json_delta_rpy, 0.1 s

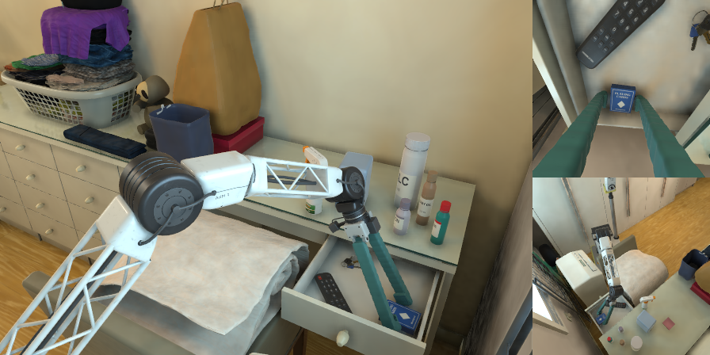R 1126 -271 31, 15 -48 -87, 95 31 -1, 86. Camera 319 -671 957, 54 67 -51, 77 -63 0

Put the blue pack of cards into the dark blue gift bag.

{"arm": {"grip": 0.36}}
